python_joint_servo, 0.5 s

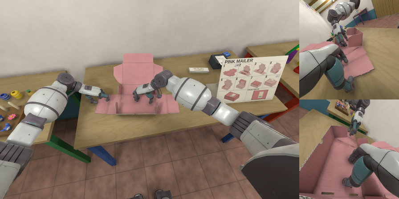R joints 41 33 -50 93 61 -58 -28, 626 -57 803, 1 0 -100, 42 91 0, 71, tips 21 13 153, 30 106 154, 6 103 154. L joints 43 33 -35 65 95 -80 -89, 668 230 795, -1 -22 -97, 7 97 -22, 37, tips 22 -18 140, 23 -97 141, 9 -54 93. Torso joints 562. Base. Head -9 54. Camera 104 -11 1532, 58 -10 -81, -16 -99 0
right.servo_j([0.713, 0.571, -0.868, 1.619, 1.066, -1.015, -0.487])
right.gripper.move(0.071)
right.move_thumb(0.021, 0.013, 0.153)
right.move_index(0.030, 0.106, 0.154)
right.move_middle(0.006, 0.103, 0.154)
left.servo_j([0.759, 0.580, -0.618, 1.134, 1.654, -1.395, -1.557])
left.gripper.move(0.037)
left.move_thumb(0.022, -0.018, 0.140)
left.move_index(0.023, -0.097, 0.141)
left.move_middle(0.009, -0.054, 0.093)
torso.move(0.562)
base.move(0.000, 0.000, 0.000)
head.move(-0.163, 0.947)

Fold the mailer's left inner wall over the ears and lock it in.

right.servo_j([0.707, 0.570, -0.870, 1.603, 1.064, -0.998, -0.506])
right.move_thumb(0.022, 0.012, 0.153)
right.move_index(0.030, 0.104, 0.155)
left.servo_j([0.763, 0.569, -0.616, 1.130, 1.657, -1.394, -1.558])
left.gripper.move(0.036)
left.move_thumb(0.024, -0.019, 0.141)
left.move_index(0.023, -0.096, 0.141)
left.move_middle(0.008, -0.054, 0.092)
torso.move(0.560)
